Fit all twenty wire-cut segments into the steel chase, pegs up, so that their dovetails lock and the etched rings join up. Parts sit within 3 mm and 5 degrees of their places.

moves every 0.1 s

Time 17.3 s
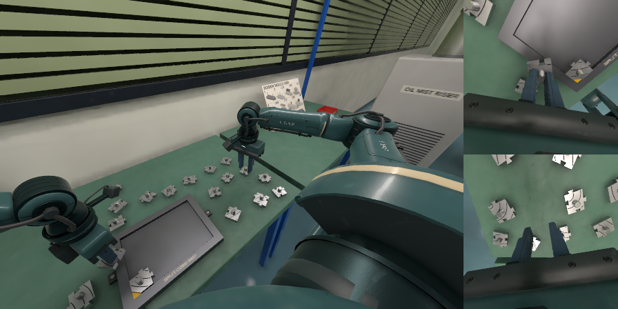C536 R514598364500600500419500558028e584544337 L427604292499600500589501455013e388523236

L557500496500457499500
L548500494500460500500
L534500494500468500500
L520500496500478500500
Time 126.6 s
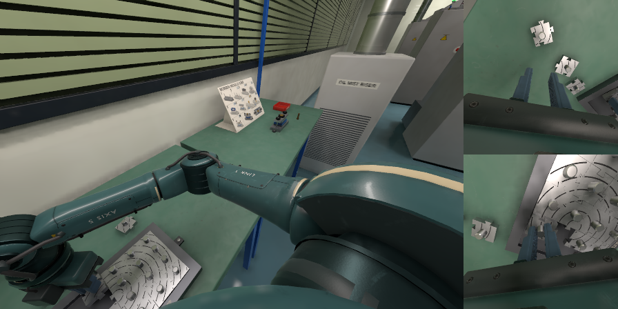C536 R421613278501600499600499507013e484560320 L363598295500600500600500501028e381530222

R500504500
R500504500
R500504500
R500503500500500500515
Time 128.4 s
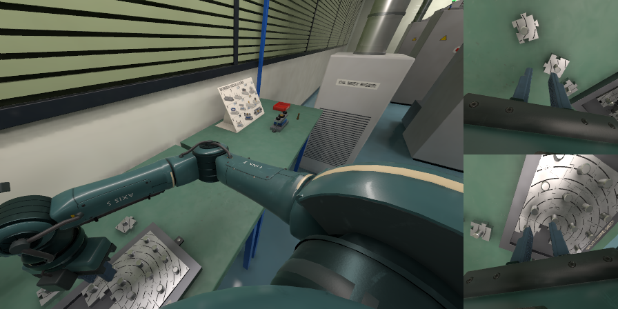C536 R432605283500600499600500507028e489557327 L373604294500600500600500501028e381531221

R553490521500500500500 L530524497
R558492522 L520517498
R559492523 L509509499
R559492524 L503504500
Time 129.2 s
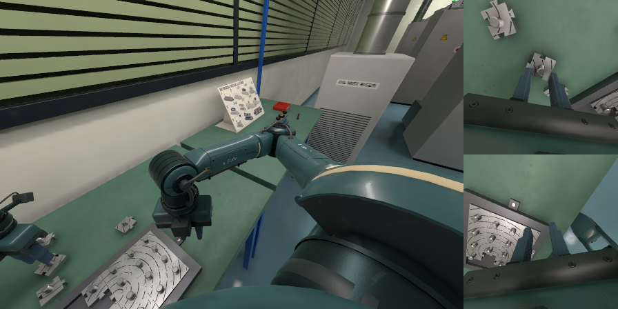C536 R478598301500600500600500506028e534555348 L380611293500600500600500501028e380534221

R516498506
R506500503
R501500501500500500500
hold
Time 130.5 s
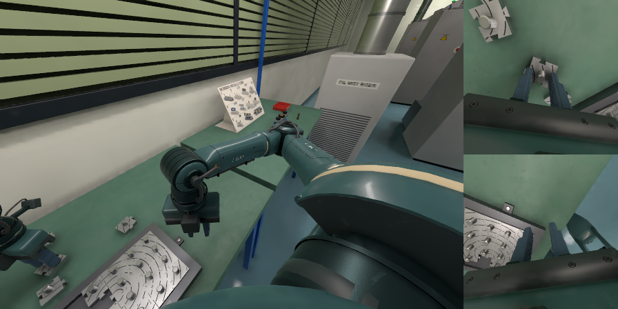C536 R481598302500600500600500506028e539555349 L381617293500600500600500501028e381537222

hold
hold
hold
hold
L500499500
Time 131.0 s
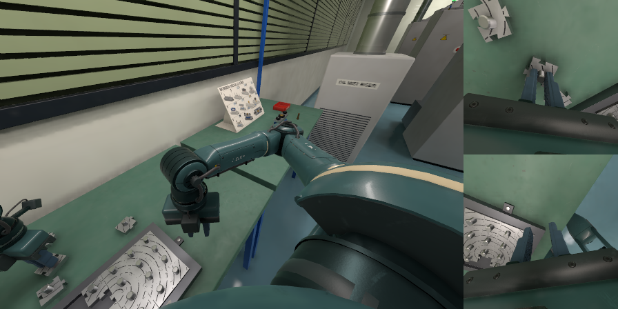C536 R481598302500600500600500506028e539555349 L381617293500600500600500501013e381537222

L500493500
L501484500500502500500
L506475501500510500500
L513470501500520500500
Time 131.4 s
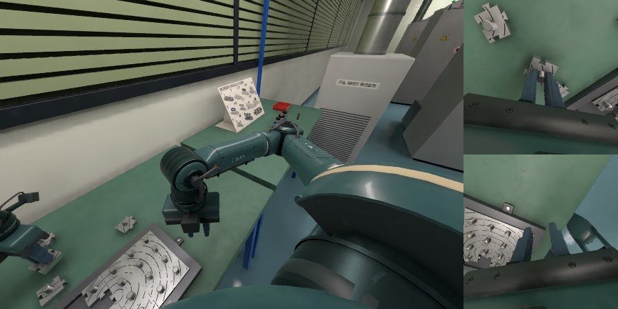C536 R481598302500600500600500506028e539555349 L382611293500600500600500494013e381534221

L524476499500531500500e501485498
L536485495500539500500
L545493485500542500500
L550497476500543499500
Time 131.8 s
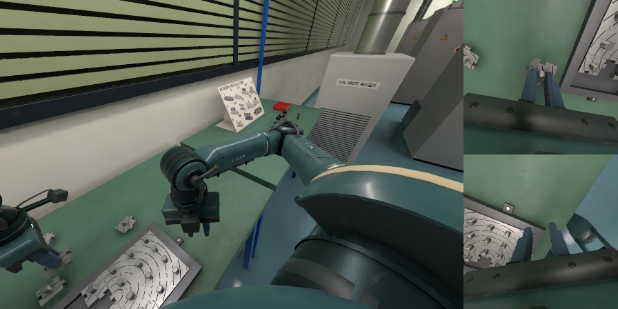C537 R481597302500600500600500506028e539555349 L399604288499600500576501435013e380529219

L552499468500542499500
L549500464500542500500e498495488
L545500460499542500500e498495488
L542500458499542499500e498496488
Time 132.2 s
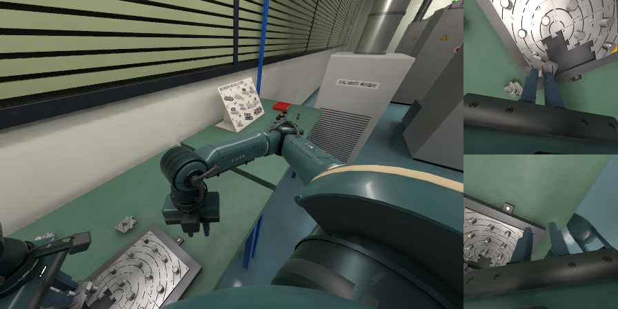C536 R481597302500600500600500506028e539555349 L421604272499600501520501402013e379528213

L536500461499542499500
L529501466499542500500
L519504477500534500500
L511507487500525499500
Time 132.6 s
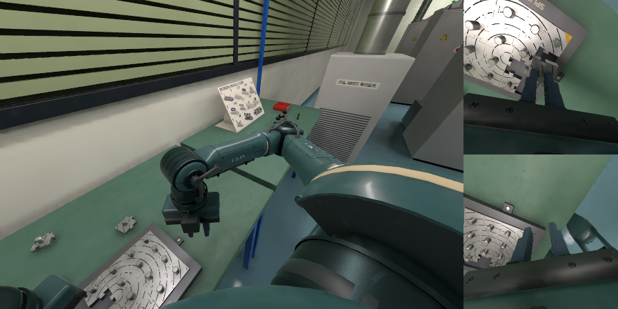C536 R481597302500600500600500506028e539555349 L431605260499600501468501405013e379528210

L505509494499515499500
L502510498499505500500
L501509500
L500506500
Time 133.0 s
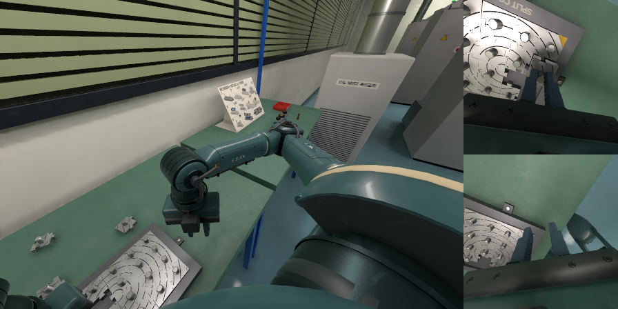C536 R481597302500600500600500506028e539555349 L433610258500600500455500410013e379531211

hold
hold
hold
L500500501501500500500
L500501501
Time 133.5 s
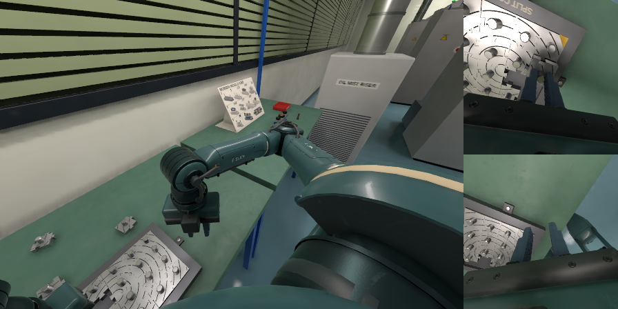C536 R481597302500600500600500506028e539555349 L433610259500600501456501410013e379531211

L500502500501500501500
L500502501
L500502500
L500503500
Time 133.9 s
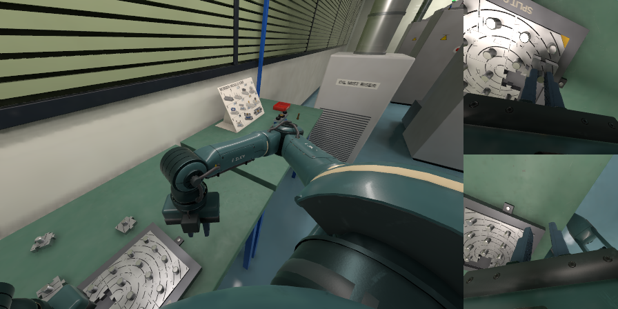C536 R481597302500600500600500506028e539555349 L433611259499600501456501410013e379532212

L500503500
L500502500
L500503500
L500504500e501498503
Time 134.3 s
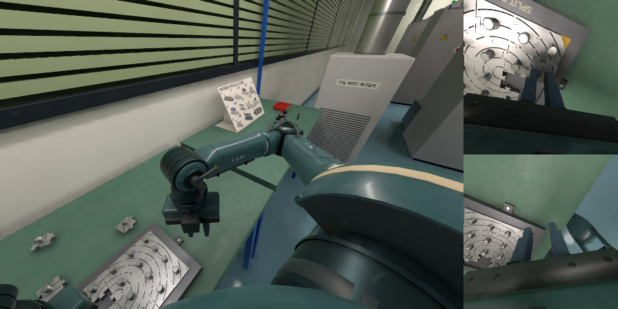C536 R481597302500600500600500506028e539555349 L433613259499600501456501410013e379533212

L500504500e501499503
L500504500
L500505500500500500515
hold
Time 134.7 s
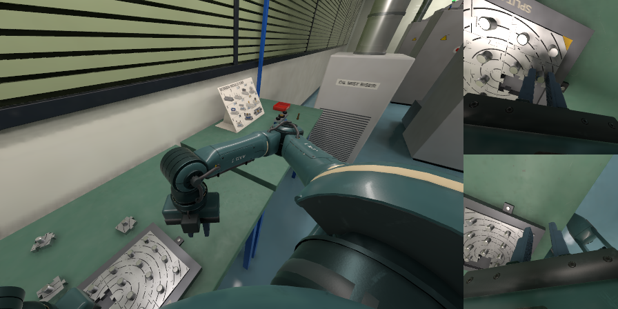C536 R481598302500600500600500506028e539555349 L433615259499600501456501410018e379534213

hold
hold
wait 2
L500495500
L500490500
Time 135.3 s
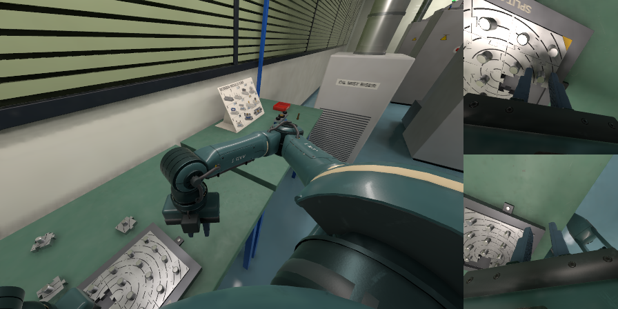C536 R481598302500600500600500506028e539555349 L433614259499600501456501410028e379533213

L499486501
L496484503
L486486510
L474491517500499500500
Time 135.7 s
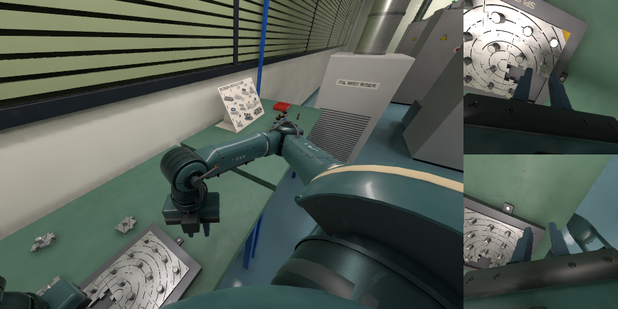C536 R481598302500600500600500506028e539555349 L431609260499600501455501410028e378530210

L462496525
L453499532500498499500e500499497
L449500535499497499500e501499505
L448500535500498500500e502501511
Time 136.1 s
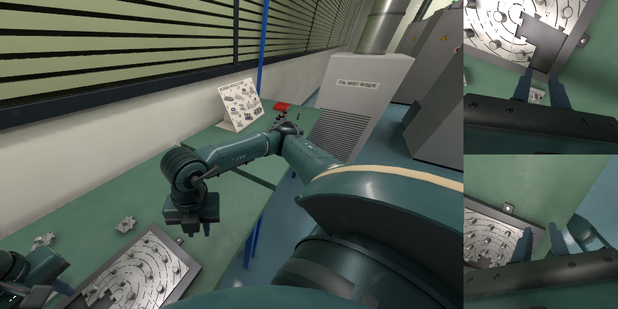C536 R481598303500600500600500506028e539555349 L410607274500600500459500409028e378529209

L449500535500498501500
L448500535500497501500
L448500536
L449501535501498500500
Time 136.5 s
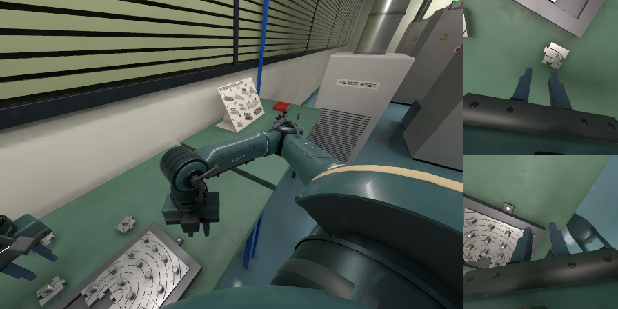C536 R481597302500600500600500506028e539555349 L387607290500600500461500408028e380532217

L450502534501497500500
L451505533500498501500
L458507529500499501500
L467508523
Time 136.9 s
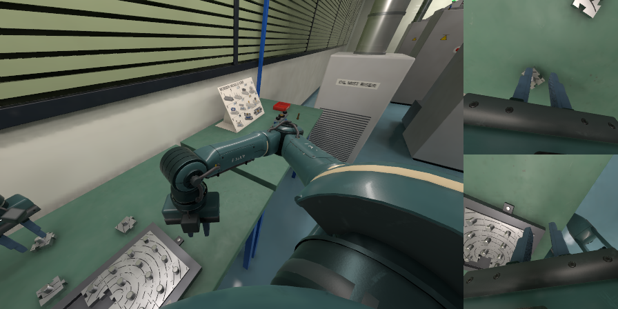C537 R481597302500600500600500506028e539555349 L366608303501600500464500407028e385538232

L480508514
L491506507
L498503503500499501500
L500502501500499501500
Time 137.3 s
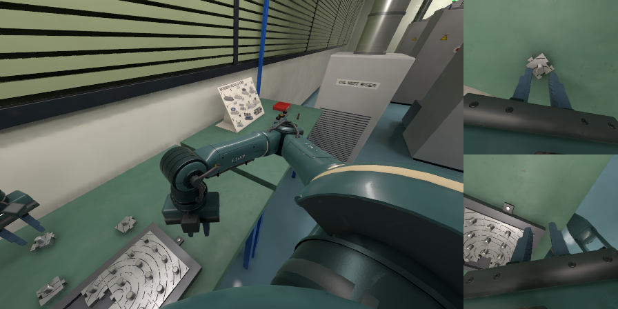C536 R481597302500600500600500506028e539555349 L360611307501600500465500406028e388541239

L500501500
hold
L500500500
L501505500
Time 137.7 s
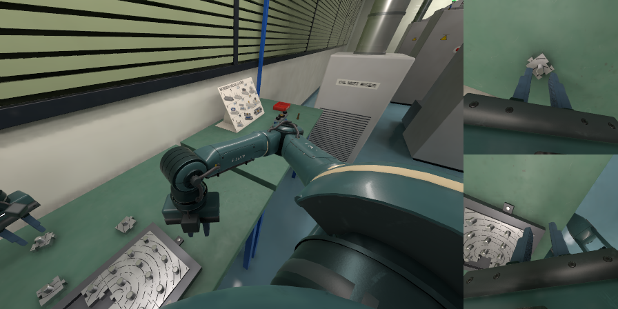C536 R481597302500600500600500506028e539555349 L360611307500600500465500406028e388541239

L501510501
L500512501
L500512500
L500509500
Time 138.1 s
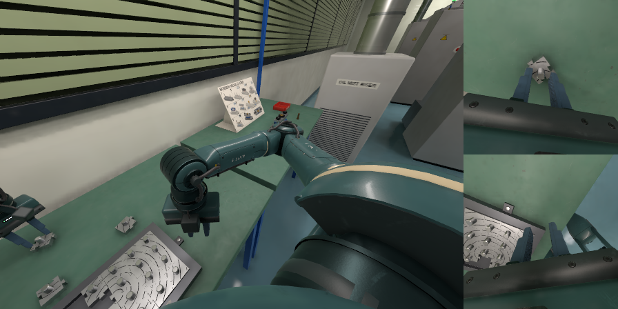C536 R481597302500600500600500506028e539555349 L361616308500600500465500406028e389544240

L500506500500500500472
hold
hold
hold
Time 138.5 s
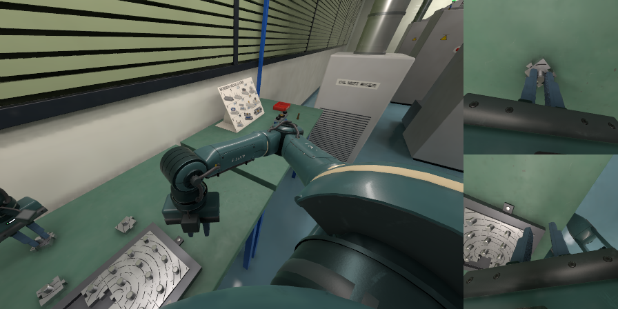C536 R481597302500600500600500506028e539555349 L361617308500600500465500406014e389545240

L499499500
L500493500
L501485500500499500500
L502476499500493500500
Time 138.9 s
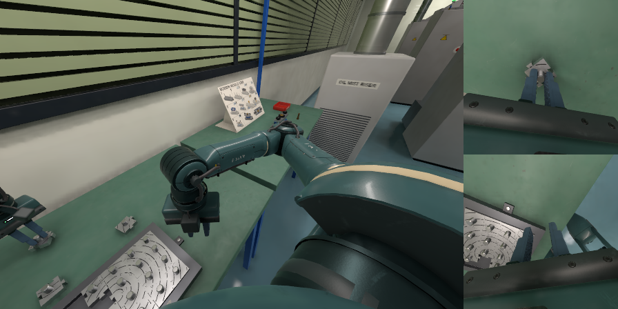C537 R481597302500600500600500506028e539555349 L361616308500600500465500406013e389543239

L506472497500485500500
L513476494500474500500e492479487
L518484490500464500500e491481483
L524492488500459500500e491486481
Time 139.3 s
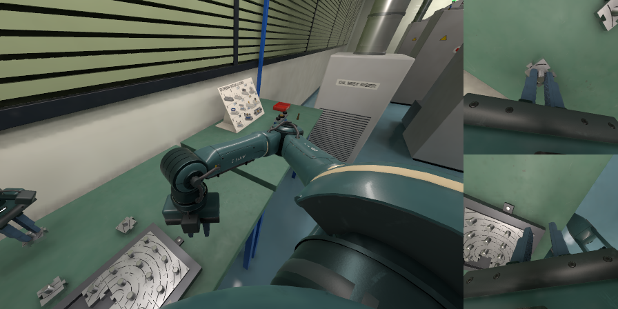C536 R481598302500600500600500506028e539555349 L366605305499600500503500400013e385535233

L529498486500457499500e492488480
L532500484500457499500e494486483
L533500484500457499500e495488484
L532499484499456500500
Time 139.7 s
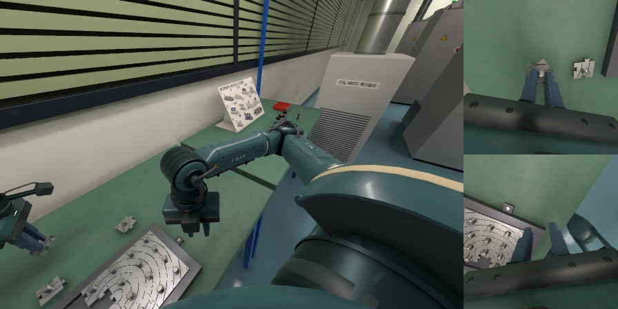C536 R481597303500600500600500506028e539555349 L380604298500600501564501423013e382530225

L531499484499456500500
L532500484500457499500
L532499484500457499500
L532499484499457500500
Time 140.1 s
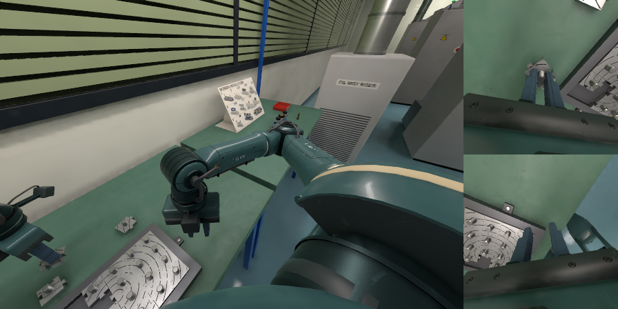C536 R481598302500600500600500506028e539555349 L394605291500600500598500479013e381526220

L532499485499457500500e501489496
L532500485500457500500e502488497
L532500484500457500500e502490498
L531499484499457500500e502491500
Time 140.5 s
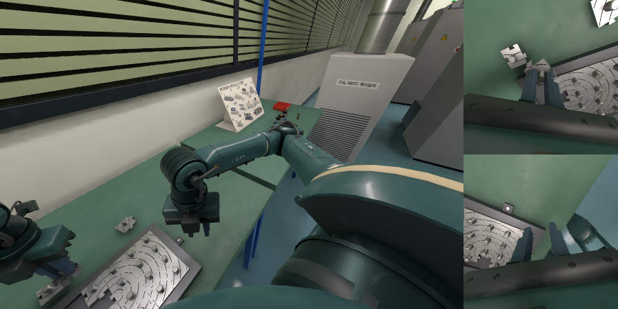C536 R481598302500600500600500506028e539555349 L408604284500600500590500543013e382521219

L532499484499456500500e503491502
L532499485500456500500e504491504
L531500485500456500500e504491505
L527500486500458499500e504492505
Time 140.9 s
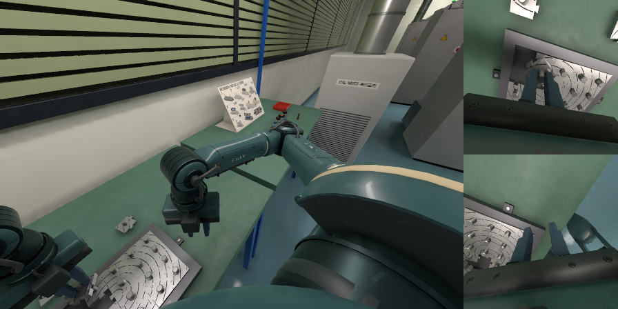C536 R481597302500600500600500506028e539555349 L420604278499600501551500586013e384517221

L523500488500459499500
L516502493499466500500
L509506496499477500500
L504510497500487500500
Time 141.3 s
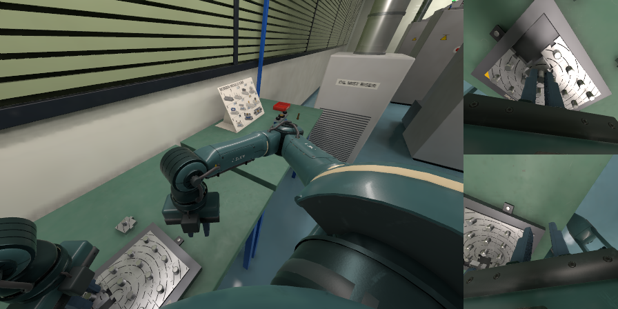C536 R481597302500600500600500506028e539555349 L430606273500600500496500600013e385516223

L501510499
L500509500
L500507500
L500503500500500500500
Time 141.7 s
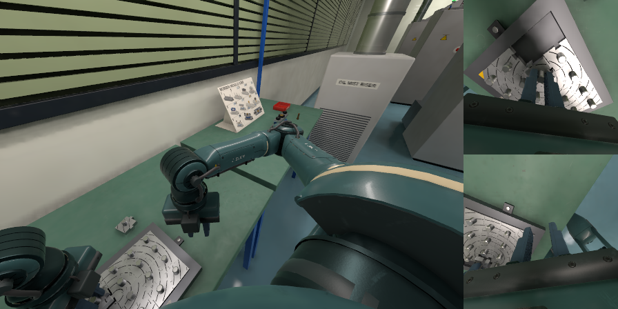C536 R481597302500600500600500506028e539555349 L430610273500600500491500600013e385518225

hold
hold
hold
L501501500
L501502500
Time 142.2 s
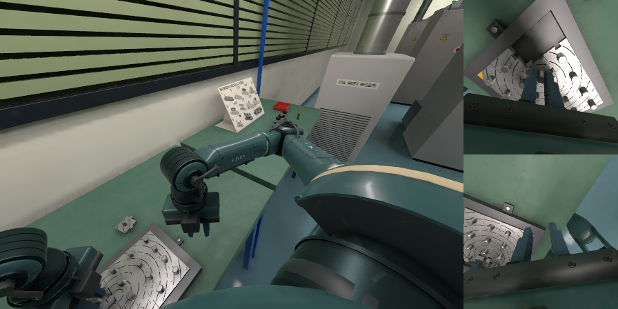C536 R481597302500600500600500506028e539555349 L430611273500600500491500600013e385518225

L500503500
L500504500
L500505500
L500504500
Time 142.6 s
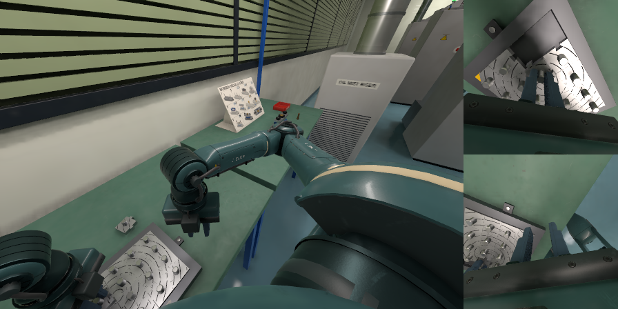C536 R481597302500600500600500506028e539555349 L430613273500600500492500600013e385520226

L500504500
L500504500
L500504500
L500504500500500500515
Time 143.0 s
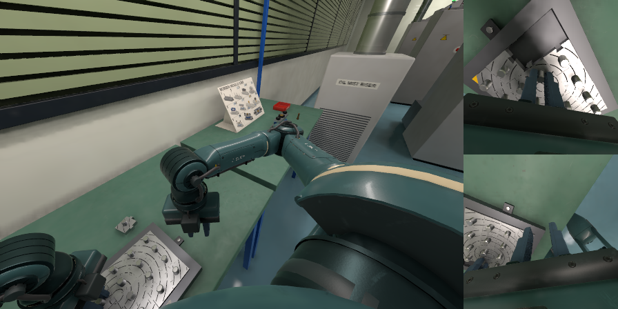C536 R481597302500600500600500506028e539555349 L430614273500600500491500600013e385521227

hold
hold
hold
hold
hold
